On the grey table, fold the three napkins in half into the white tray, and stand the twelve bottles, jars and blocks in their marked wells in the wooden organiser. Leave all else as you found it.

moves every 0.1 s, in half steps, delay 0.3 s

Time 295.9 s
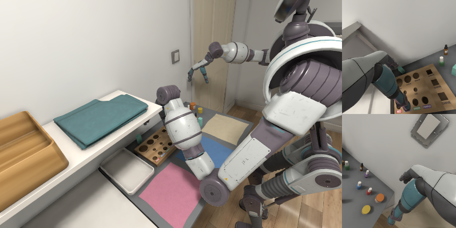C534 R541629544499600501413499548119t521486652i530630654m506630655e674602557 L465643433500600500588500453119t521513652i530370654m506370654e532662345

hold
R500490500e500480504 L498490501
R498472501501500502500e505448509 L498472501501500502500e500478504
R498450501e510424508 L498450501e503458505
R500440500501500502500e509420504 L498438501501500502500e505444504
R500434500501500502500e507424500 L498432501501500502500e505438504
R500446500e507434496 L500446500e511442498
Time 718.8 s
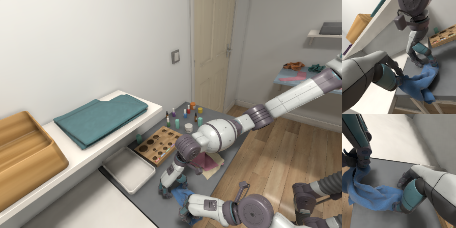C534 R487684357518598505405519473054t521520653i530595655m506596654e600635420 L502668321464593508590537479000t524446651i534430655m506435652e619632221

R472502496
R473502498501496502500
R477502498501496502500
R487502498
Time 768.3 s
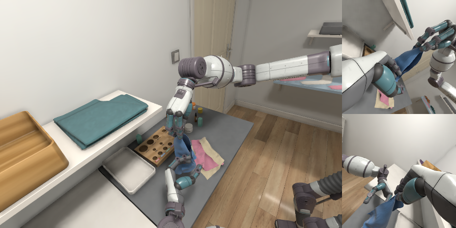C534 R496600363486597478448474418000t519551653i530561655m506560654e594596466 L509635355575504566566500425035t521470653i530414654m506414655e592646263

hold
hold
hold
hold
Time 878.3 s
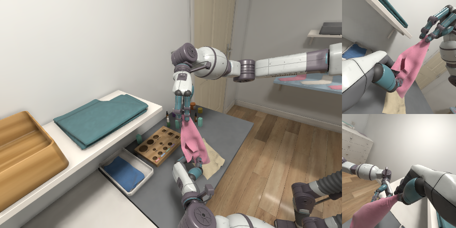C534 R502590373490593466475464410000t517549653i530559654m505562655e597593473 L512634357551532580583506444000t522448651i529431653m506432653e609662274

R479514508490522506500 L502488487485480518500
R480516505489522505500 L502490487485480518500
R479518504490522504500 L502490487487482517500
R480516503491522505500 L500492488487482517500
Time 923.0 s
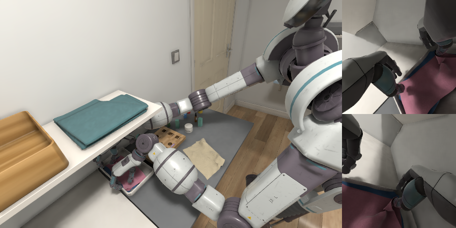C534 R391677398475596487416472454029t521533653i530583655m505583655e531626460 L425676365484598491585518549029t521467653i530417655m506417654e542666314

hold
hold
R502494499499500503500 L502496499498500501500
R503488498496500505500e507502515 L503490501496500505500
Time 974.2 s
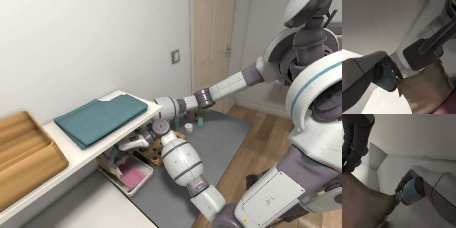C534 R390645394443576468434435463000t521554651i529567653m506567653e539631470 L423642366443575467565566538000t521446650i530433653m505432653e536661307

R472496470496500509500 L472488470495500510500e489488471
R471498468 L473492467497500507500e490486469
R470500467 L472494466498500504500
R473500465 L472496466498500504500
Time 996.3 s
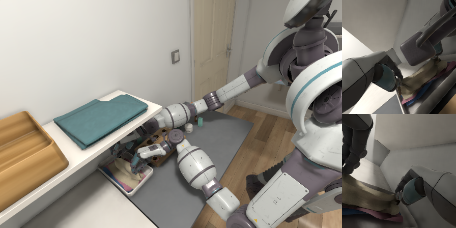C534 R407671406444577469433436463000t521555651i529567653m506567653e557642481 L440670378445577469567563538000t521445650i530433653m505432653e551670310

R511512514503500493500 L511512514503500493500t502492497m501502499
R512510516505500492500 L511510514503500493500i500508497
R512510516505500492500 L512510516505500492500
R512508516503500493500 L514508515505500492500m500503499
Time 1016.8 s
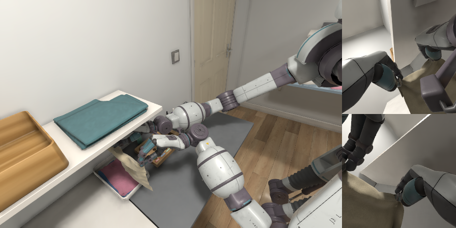C534 R431625379419537456467407482000t521549652i529567654m506567653e582634463 L466629354427554458547584527000t521447651i530433654m506432654e574660288

B456500499
B466500499
B478500500
hold
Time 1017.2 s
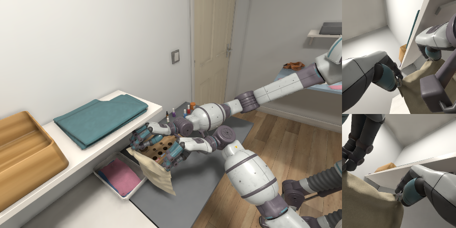C534 R454624373418537456467407482000t521549652i529567654m506567653e605634456 L489628347427554459547584527000t521447651i530433654m506432654e596660282

hold
hold
hold
hold
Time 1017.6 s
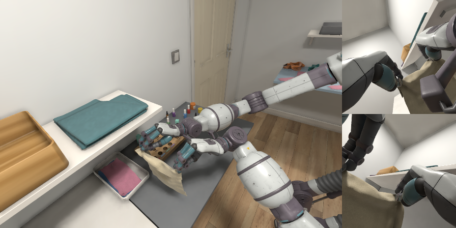C534 R459624371418537456467407482000t521549652i529567654m506567653e610634454 L495628346427554459547584527000t521447651i530433654m506432654e601660280

hold
hold
hold
hold
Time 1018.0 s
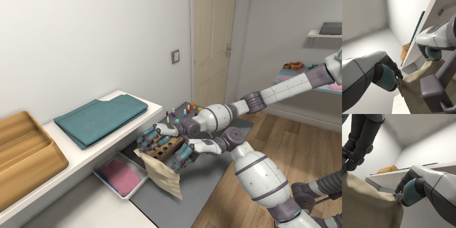C534 R459624371418537456467407482000t521549652i529567654m506567653e610634455 L494629346427554458547584527000t521447651i530433654m506432654e601660280

hold
hold
hold
hold
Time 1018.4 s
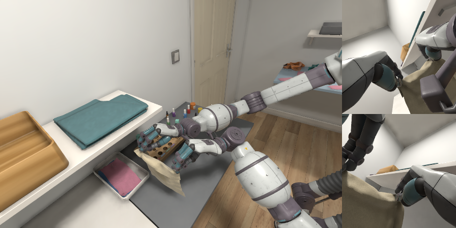C534 R458625371419537456467407482000t521549652i529567654m506567653e610634455 L494629346427554458547584527000t521447651i530433654m506432654e601660280

hold
hold
hold
hold
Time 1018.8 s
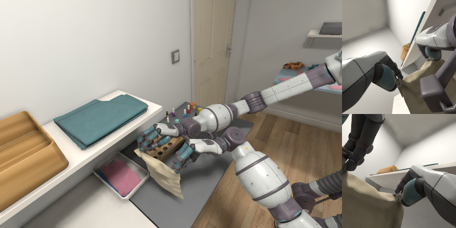C534 R458625371419537456467407482000t521549652i529567654m506567653e610634455 L494629346427554458547584527000t521447651i530433654m506432654e601660280

hold
hold
R509500506 L508500505
R519500512501500497500 L518500510502500499500
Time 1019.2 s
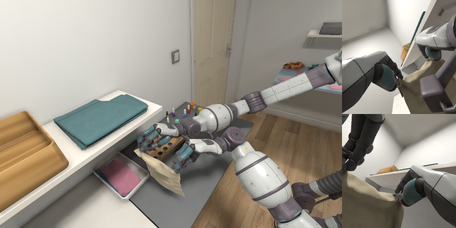C534 R458625371419537456467407482000t521549652i529567654m506567653e610634455 L494629346427554458547584527000t521447651i530433654m506432654e601660280

R528500518502500496500 L528500518501500497500
R533498522502498496500 L533500522501500497500
R536500527502498496500 L536500525502498496500
R540502527502498496500 L539502525502498496500
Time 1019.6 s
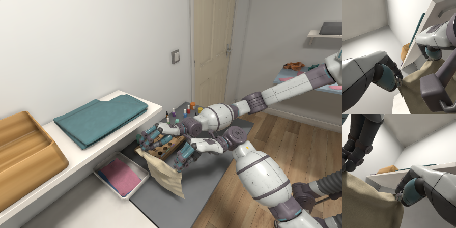C534 R462625373419539456466408481000t521549652i529567654m506567653e613637457 L497629348427555459548584527000t521447651i530433654m506432654e602661282

R540502527502500496500 L539502525502498496500e508510521
R540500527501500494500 L539502525
R540502527503498493500 L537500526501498497500
R538502528 L537502526502500496500
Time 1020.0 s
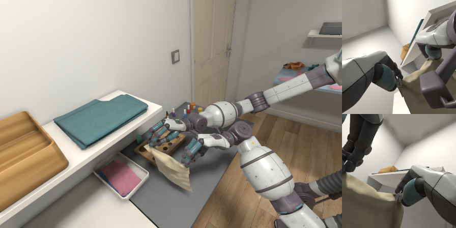C534 R470625379421542456463409480000t521549652i529567654m506567653e621640462 L505629353429557459550582529000t521447651i530433654m506432654e605663286

R537502529502498496500 L537502526502500496500e529518536
R539506525501498494500 L537506526502498496500e543526546
R538500528504500495500 L536504525502498496500e539522544
R540504527503500493500 L536504525502498496500e525514534
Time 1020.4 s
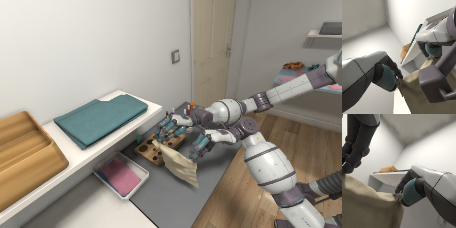C534 R478626385423546456460411477000t521549652i529567654m506567653e629643468 L513630359430560460552580530000t521447651i530433654m506432654e609666292

R541506531503498493500 L540506527501500494500e518510529
R543508532503498493500 L542508530503500493500e518510529
R545510535505498492500 L543510532503500493500
R547512534505498492500 L544514534503500493500
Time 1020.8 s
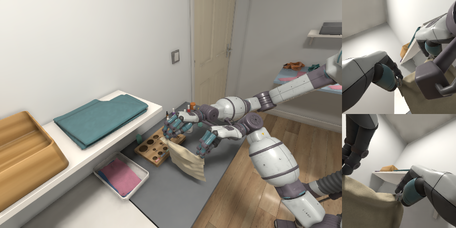C534 R487627391425550457457413475000t521549652i529567654m506567653e637644473 L521631364433563461554578532000t521447651i530433654m506432654e615670300

R544516534505498492500 L542516530503500493500
R541518531505498492500 L538518528503498493500
R533518527504498491500 L531518523504498495500
R526522519504500491500 L523522519504500495500
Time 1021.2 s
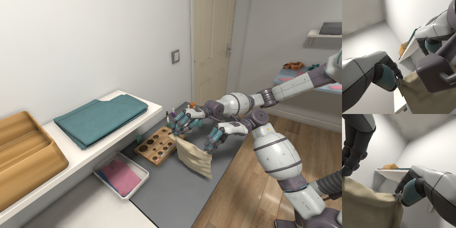C534 R497629399428555458452417472000t520549652i529567654m506567653e646643481 L531634371436567462558575534000t521447651i530433654m506432654e620672306

R512522509505500490500 L514524510505500492500e512504504
R502524499507498489500 L503526501505500490500
R488526488509498488500 L488528488507500489500t501496499i500503499
R479536478509500485500e474516469 L481536481506500487500t501497500
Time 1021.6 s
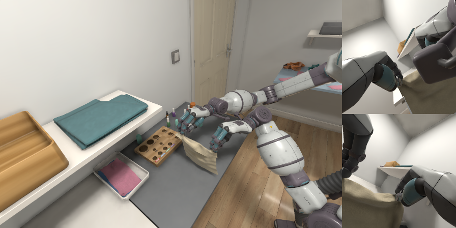C534 R502634403431560460448420470000t520549652i529567654m506567653e651642486 L536638375438570464560572536000t521447651i530433654m506432654e624673310

R474538469510500482500e465522458 L477538474506500487500
R472534466510500482500e460514459 L475538471508500486500
R472530470509500485500 L476534473507500489500m500501500
R473528472509500488500 L477530474506500491500t502495498i500505498
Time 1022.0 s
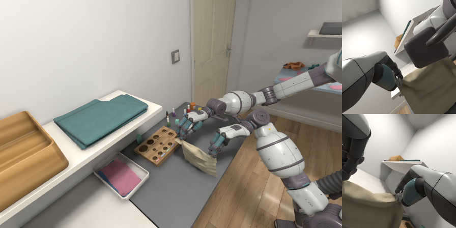C534 R499641399439571463439429464000t520549652i529567654m506566653e646643481 L533646372445577467566564539000t521447652i530433654m506432654e626674308

R474532474507500489500 L477530474506500491500t501497499i500504499e500502477
R472528470507498489500 L474528474506500491500e484496467
R472526470507498489500 L472528470505500492500e483494466
R471526468507500489500 L472526470505500492500e493496474
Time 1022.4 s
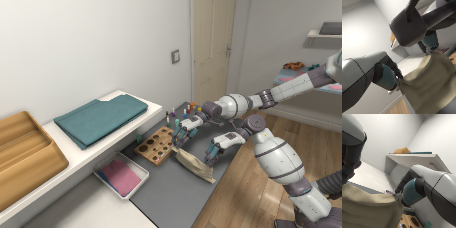C534 R494648393447578468433438460000t520549652i529567654m506566653e638644474 L528653367452583471571556542000t521447652i530433654m506432654e627674304

R474530469507500489500 L474528469505500490500e499500479
R473526472508500490500 L473524472506500491500t501496499m500501500
R473528472509498488500 L474524474505500492500
R472528470509498488500 L476524473
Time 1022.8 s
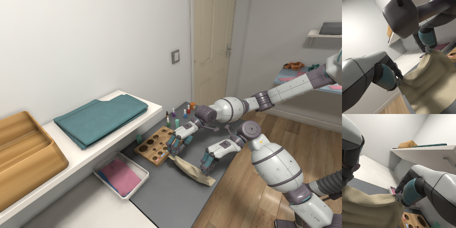C534 R488655386454584471428446456000t520549652i529567654m506566653e629643468 L523659360457587474574550544000t521447652i530433654m506433654e625673299

R470528471507500489500 L475526471502500496500
R472530470507500489500 L473526472502502496500
R473530472509500488500 L474524474502500496500e511502491
R473526472509498488500 L475524475503500498500e513502494
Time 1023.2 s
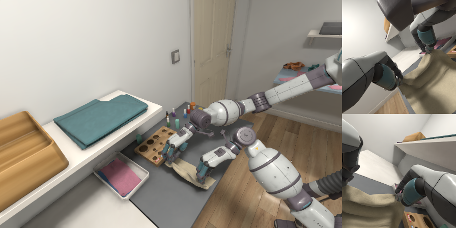C534 R482661381462589476424455453000t520549652i529567654m506566653e621640461 L517665355461589476576546546000t521447652i530433654m506433654e625673295

R473528472507498489500 L477522474503500498500t501495498i499504498m500502499
R473530472507500489500 L476520473502500496500t501496499i499504499
R472530470509500488500 L474518474
R472528470510500489500 L475514475501500497500m500501500
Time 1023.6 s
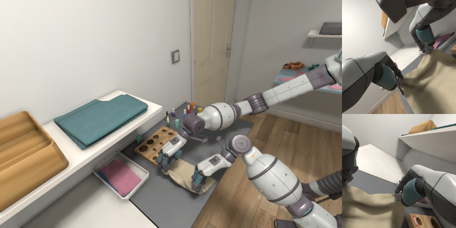C534 R477667375470594481421465450000t520549652i529567654m506566653e612637454 L512670349463590478578543546000t521447652i530434654m506433654e627673293

R472528470510500489500 L478512476
R473530472509500488500 L479510478
R473528472509500488500 L479510478m501502499
R475530471509500488500 L479508478t502495498
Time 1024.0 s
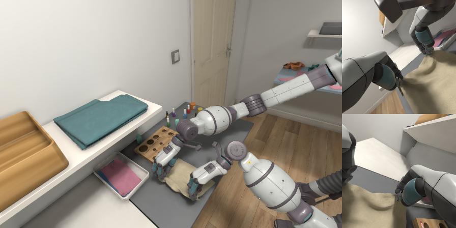C534 R472674369479597486419475448000t520549652i529567654m506566653e604633444 L507673344465591479579541547000t521447652i529434655m505433654e626673291

R476528473507500489500 L481508481i500504498
R478524476508500490500 L485506483e492496484
R482518483507500493500 L490504487t501495499
R489514486504500495500 L492500491
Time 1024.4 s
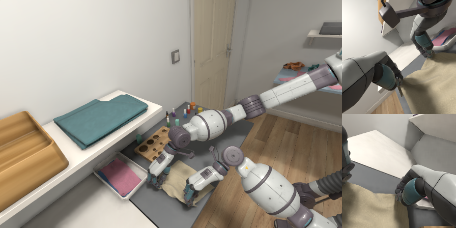C534 R467680364487599491417485446000t520549652i529567654m506566653e597629435 L503675340465591479579541547000t521447652i529434654m506433654e625672289

R493506493 L495500496
R499502498
hold
hold
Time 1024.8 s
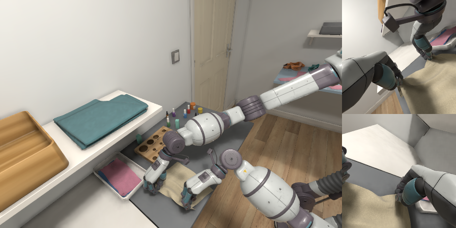C534 R464684360493600495416491446000t520549652i529567654m506566653e592624426 L501676337465591479579541547000t521447652i530434654m506433654e624671287

hold
hold
Rt502511497i500492497m500498499
Rt502502499i500499499m500503500
Rt501492501i500508500m500510501
